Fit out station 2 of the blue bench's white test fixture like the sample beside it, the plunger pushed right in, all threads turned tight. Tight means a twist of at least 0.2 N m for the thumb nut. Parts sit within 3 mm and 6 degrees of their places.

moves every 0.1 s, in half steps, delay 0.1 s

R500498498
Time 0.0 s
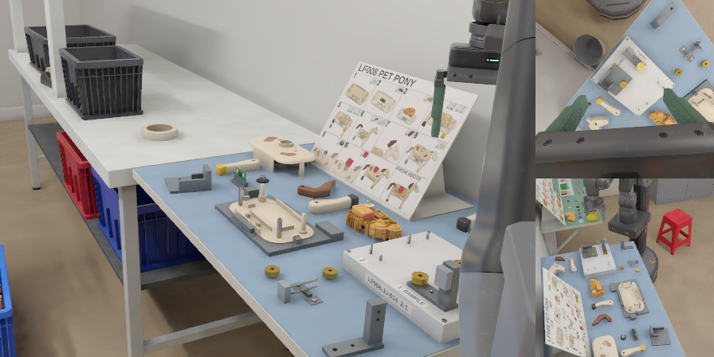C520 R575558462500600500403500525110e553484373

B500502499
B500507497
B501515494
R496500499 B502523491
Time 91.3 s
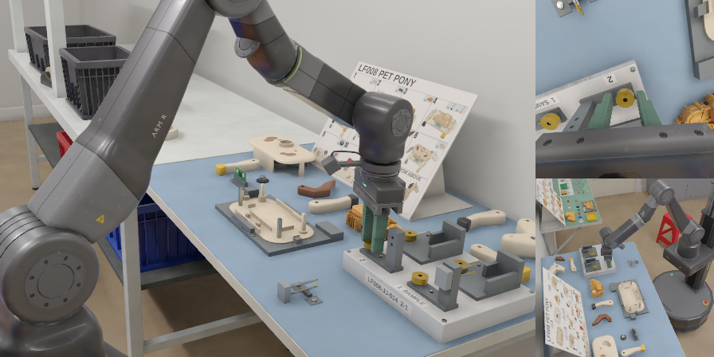C520 R548619496500600500468500595034e481505463

R498498500500386500500
R498498500500386500500
R499498498500388500500
R499498498500388500500
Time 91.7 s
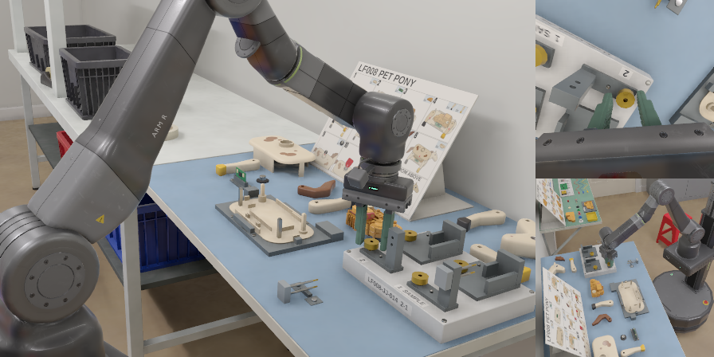C520 R548619496500600500408500540034e481505463

R498498500500386500500
R498498500500386498500
R498500500500386498500
R498498500500388500500
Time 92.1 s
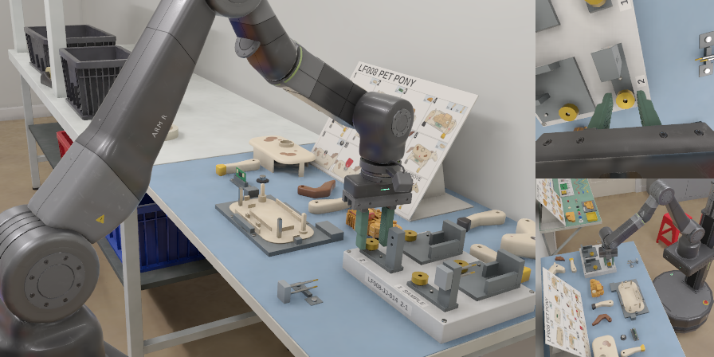C520 R548619496500600500414500449034e481505463

R498498500500388500500
R498498500500386500500
R499498498500386498500
R498500500500394498500
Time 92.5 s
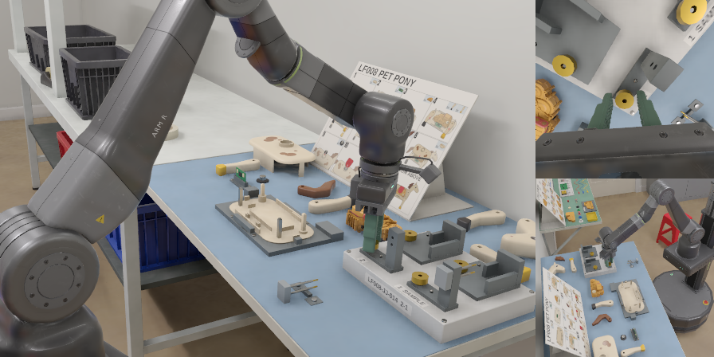C520 R548619496500600500480500402034e481505463

R498498500500434500500
R498498500500476500500
hold
R499498498500500500484
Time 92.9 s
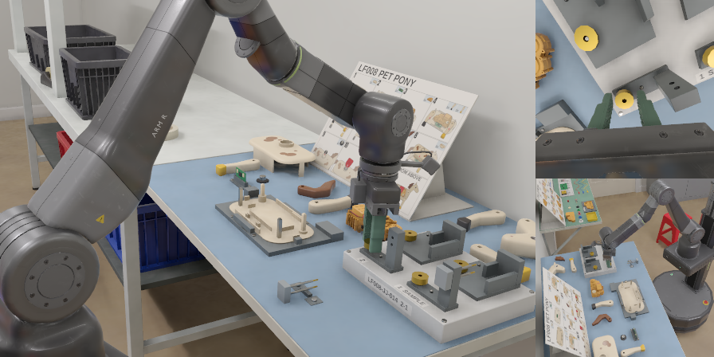C520 R548619496500600500510500401034e481505463

hold
hold
R498500500
hold
hold
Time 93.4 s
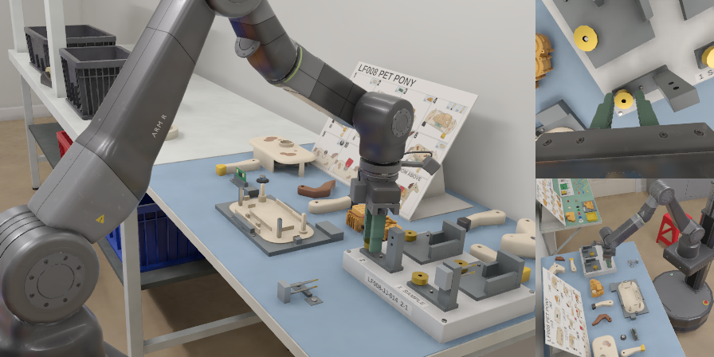C520 R548619496500600500510500401024e481505463

R499500498500508500500
R499500498500546500493
R499500498500588500500
R499500498500610500500
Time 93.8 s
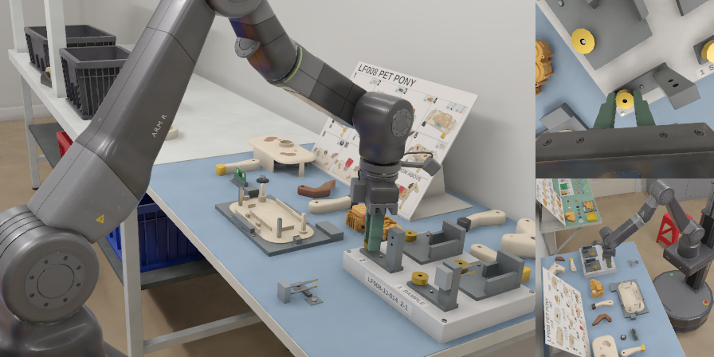C520 R548619496500600501496501400024e481505463

R499500498500614500500
R498500500500614500500
R498500500500612500500
R498500500500612500500
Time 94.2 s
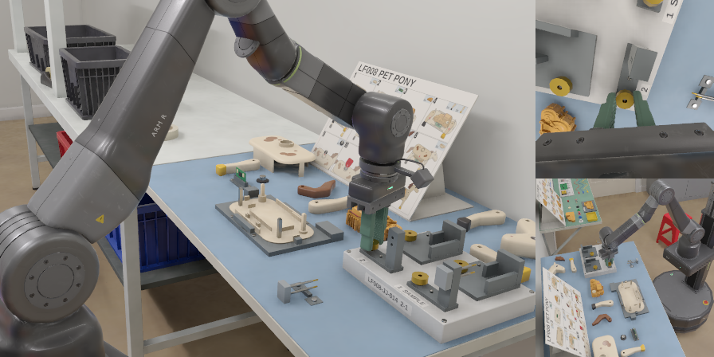C520 R548619496500600500424501435024e481505463

R498500500500614500500
R500500500500614500500
R500500500500614500500
R500500500502614500500
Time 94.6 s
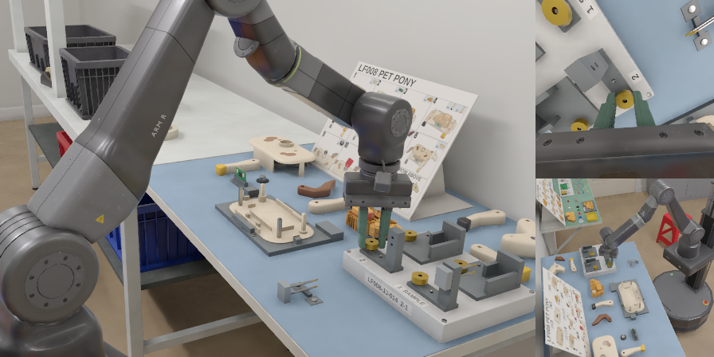C520 R548619496500600500401500512024e481505463

R500500500502612500500
R500500498500612500500
R500500498500614500500
R500500498500614500500
